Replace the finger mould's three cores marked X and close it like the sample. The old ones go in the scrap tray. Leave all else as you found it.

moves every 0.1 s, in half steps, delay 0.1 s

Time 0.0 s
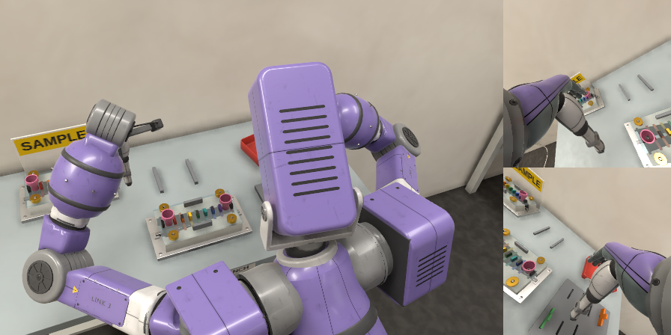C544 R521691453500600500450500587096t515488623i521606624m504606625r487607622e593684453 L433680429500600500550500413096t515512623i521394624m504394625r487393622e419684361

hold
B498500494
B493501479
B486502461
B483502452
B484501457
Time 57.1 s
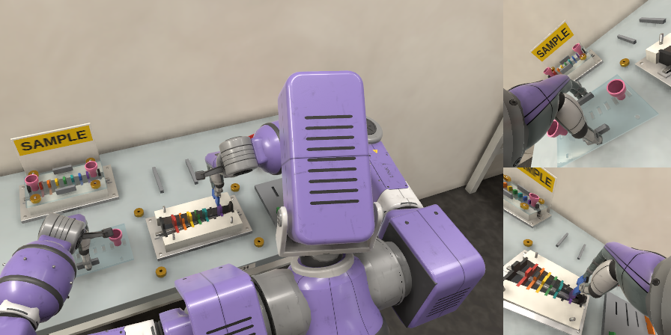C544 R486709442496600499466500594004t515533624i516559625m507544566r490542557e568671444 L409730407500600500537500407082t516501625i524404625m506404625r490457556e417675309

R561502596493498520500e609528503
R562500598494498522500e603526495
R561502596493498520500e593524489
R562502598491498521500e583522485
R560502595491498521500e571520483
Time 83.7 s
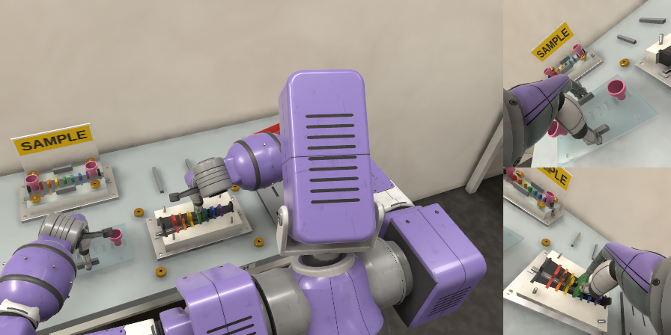C544 R473718433500600500467500594004t515534624i516560625m507545563r490544556e552671439 L409730407500600500537500407082t515501624i524404625m507404626r490457556e417675309

R500506500
R500508500
R500510500
R500510500
R500512500t502510497
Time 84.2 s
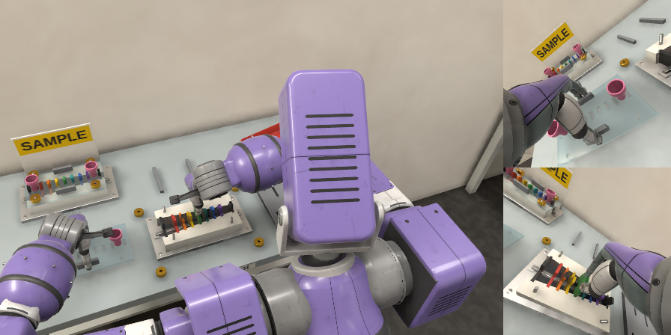C544 R473720433500600500467500594004t515534624i516560625m507545563r490544556e552672439 L409730407500600500537500407082t515501624i524404625m507404626r490457556e417675309

R502512499
R502512499
R500512500
R500512500
R500512500
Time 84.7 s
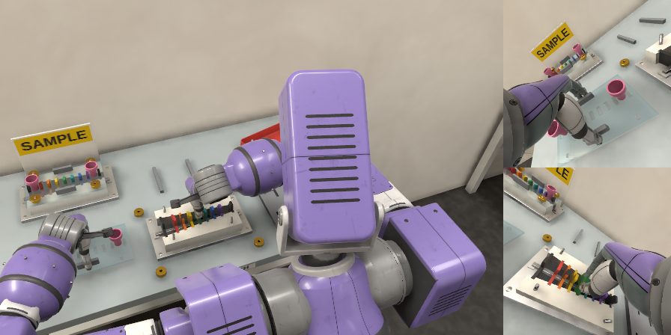C544 R473724433500600500467500594004t515534624i516560625m507545563r490544556e552674439 L409730407500600500537500407082t515501624i524404625m507404626r490457556e417675309

R500510500e497498499
R500510500
R500506500
hold
hold
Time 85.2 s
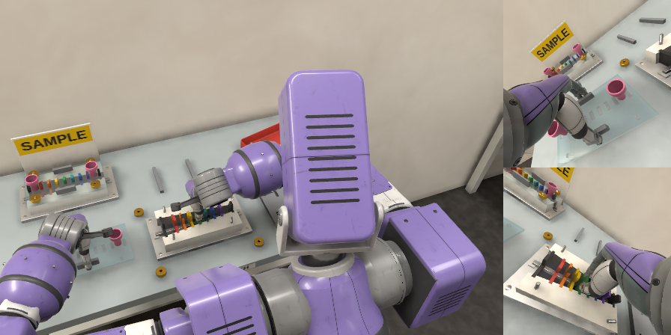C544 R473726433500600500467500594004t515534624i516560625m507545563r490544556e552675439 L409730407500600500537500407082t515501624i524404625m507404626r490457556e417675309

hold
R500502500t501505499i501495499
Rt500499500i500499500
Ri500501500
Rt500499500i500502500
R500500500t500498500i500502500
R497500499t500497500i500503500
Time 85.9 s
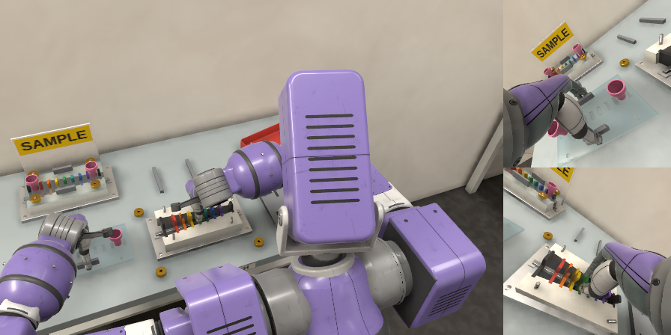C544 R473726433500600500467500594007t515532624i516562625m507545563r490544556e552675439 L409730407500600500537500407082t515501624i524404625m507404626r490457556e417675309

R483498494t500495500i499504500m500500502r500498504
R464498486m500499507r500497506
R457500481t500497500m499500505r500497507
R458500482i500501500m499500503r500499506
R474500490m500499504r500500504
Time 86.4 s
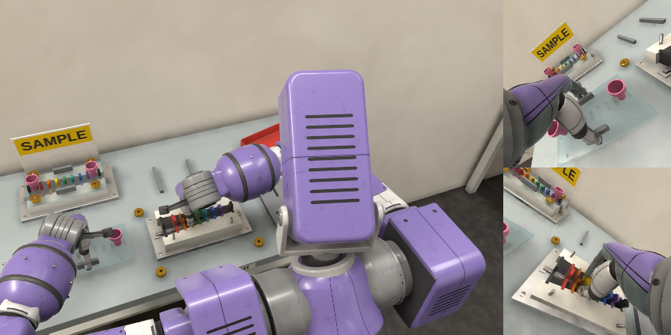C544 R467726430500600500467500594014t515527624i515567625m506544568r490540562e546675436 L409730407500600500537500407082t515501624i524404625m507404626r490457556e417675309

hold
Rm500499504r500500501
Rr500500501
Rm500501502
hold
Rm500501501
hold
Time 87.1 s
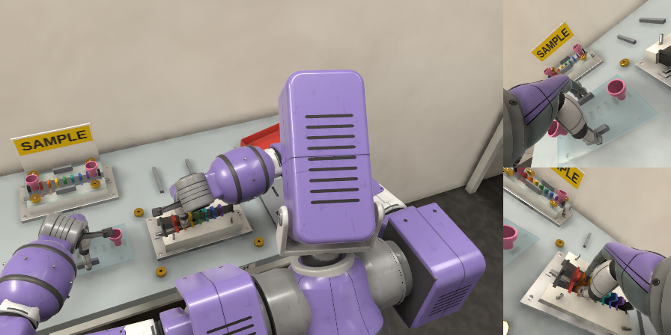C544 R464726429500600500467500594014t515526624i515567625m507543574r490540566e543676434 L409730407500600500537500407082t515501624i524404625m507404626r490457556e417675309

hold
R500498500t500505500i500495500
hold
Rt500505500i500495500
Rt500504500i501495500
Rt500504500i501495500
Rt500502500i501494500
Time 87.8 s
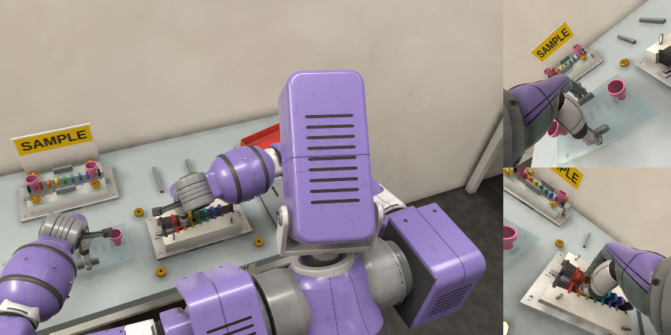C544 R464726429500600500467500594006t515532624i515562626m507544574r490540566e543675434 L409730407500600500537500407082t515501624i524404625m507404626r490457556e417675309

R500492500t500503499i500496499
R500476500t501508497i501492497m500500498r500500498
R500458500t501512496i501489496m500500497r500500497e500472500
R500446500i502490496m500500497e496464497
R508440509t501512496i502489496m500500497r500500497e512466505
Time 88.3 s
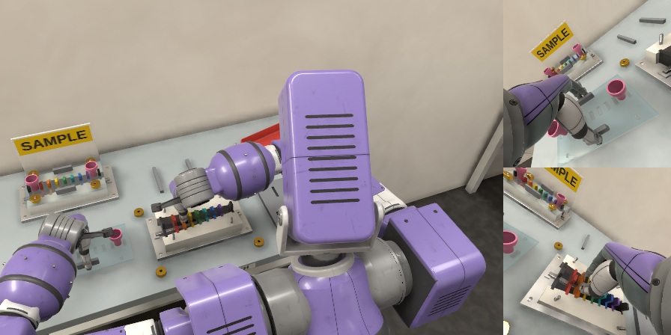C544 R464721429500600500467500594004t515533624i516559626m507544572r490540564e543673434 L409730407500600500537500407082t515501624i524404625m507404626r490457556e417675309

R522434527497498504500t501512497m500500497r500500497e531466515
R540448551497498506500m500500497
R559472572496500509500m500500497r500500497
R571494586495500512500
R574502591495498512500m500500497r500501497
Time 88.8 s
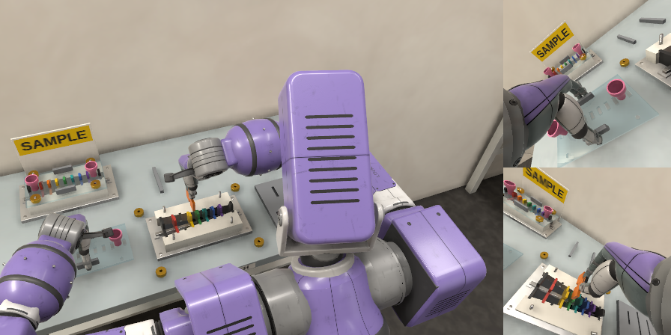C544 R471708438496600498466500594004t515533624i516559625m507544568r490540560e554667439 L409730407500600500537500407082t515501624i524404625m507404626r490457556e417675309

R573500590495498512500e607514523
R571500586497500511500m500500497r500501498e602514514
R575500589495500512500e598516507
R575500589495500512500e594518500
R574500591495500512500m500501499r500502499e587516495 Lt500475500i498515501m500512499
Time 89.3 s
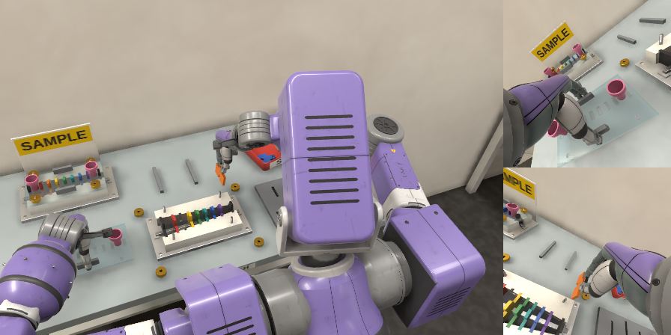C544 R490708461486599494465500594004t515533624i516559625m507544564r490542557e581672445 L409730407500600500537500407082t515501624i524404625m507404626r490457556e417675309

R571502586495498512500e577514491
R572502588497498511500
R572500588497500511500
R573500590496500514500
R575500589496500514500
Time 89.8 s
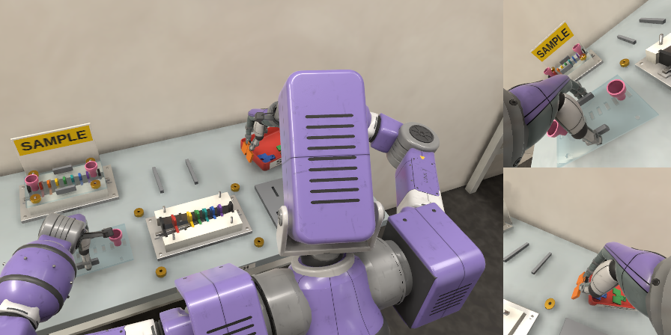C544 R508708484476597490464501593004t515533624i516559625m507545563r490544556e600675443 L409730407500600500537500407082t515502624i523404625m507404625r490457556e417675309

R575500589495498512500
R573500590495498512500e519504494
R573502590495500512500e506502499
R572504588498500513500e497504502
R567522582499500510500
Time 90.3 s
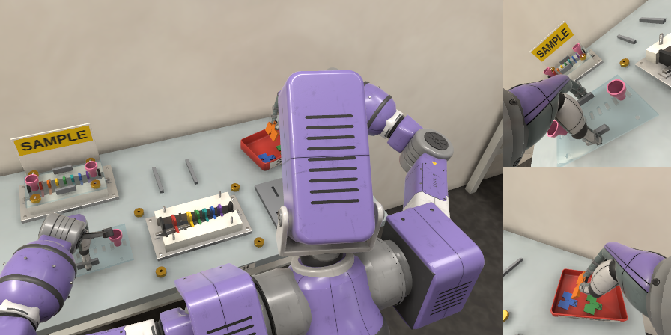C544 R527708507465593485463501593004t515533624i516559625m507545563r490544556e607678441 L409730407500600500537500407082t515502624i523404625m507404625r490457556e417675309

R554554568
R539570549501500502500
R527570531
R513558515
R504550507
